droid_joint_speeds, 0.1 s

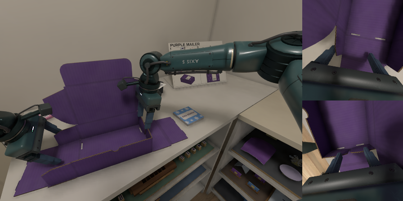R joints 115 30 -112 91 -64 74 -44, 490 -104 81, 0 15 -99, 99 14 2, 63. L joints 120 55 -124 113 -79 49 -36, 478 189 47, 29 -34 -89, -96 -9 -28, 94. Torso joints 243. Base. Camera 114 -25 394, 82 -23 -52, -27 -96 0

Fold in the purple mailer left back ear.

[0.00, 0.00, 0.00, 0.00, 0.00, 0.00, 0.00, 0.40, 0.11, -0.07, -0.03, 0.15, -0.12, 0.13, 0.28, 0.47, 0.000, 0.000, 0.000, 0.00]
